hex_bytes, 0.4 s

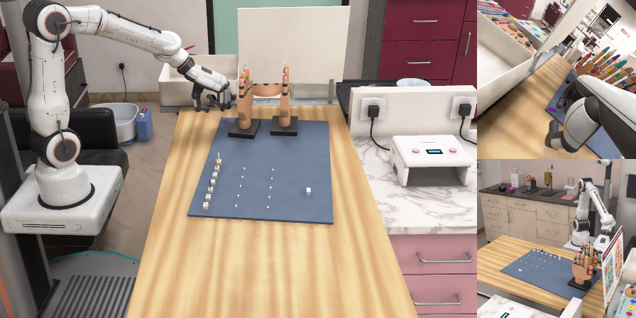R -99 783 1681, 5 100 1, 100 -5 3, 20, tips 24 36 155, 25 93 157, 9 62 105, -14 57 93, -30 55 85. Base. Camera 823, -1 50 87, 100 2 0

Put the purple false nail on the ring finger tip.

7BB8A282C7C8800728E7480380F803800800800800800800800800800800800800800800800
